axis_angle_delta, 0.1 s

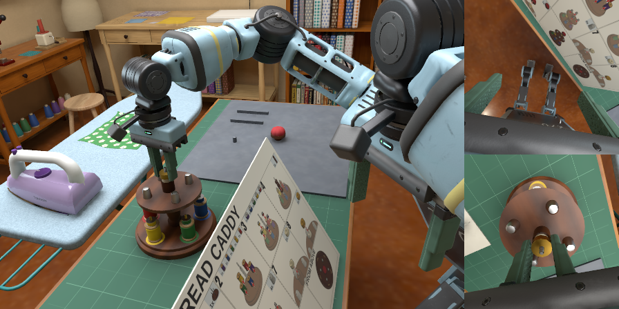R 562 -371 165, 0 0 -100, 64 -77 0, 27. L 362 54 299, 0 0 -100, 0 -100 0, 110. Base. Camera 618 301 592, -25 -82 -52, -94 33 -7

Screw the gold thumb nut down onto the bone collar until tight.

right rotation: 0.00 0.00 -1.00 1.5; gripper: 2.2
left position: 0.0 0.0 0.0
base: 0.0 0.0 0.0
